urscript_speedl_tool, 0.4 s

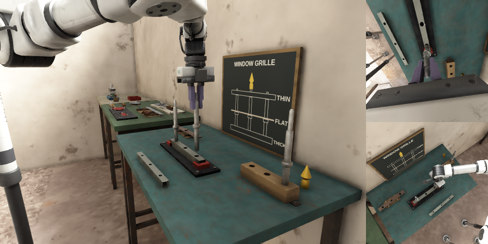R 40 112 702, 1 100 -1, 91 0 42, 15. Base. Camera 323, -1 23 97, 100 2 0

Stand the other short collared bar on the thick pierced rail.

speedl(in_tool([0.005, -0.003, 0.063, 0.00, 0.00, 0.00]), a=5)
rq_move(254)
set_base([0.000, 0.000, 0.000])
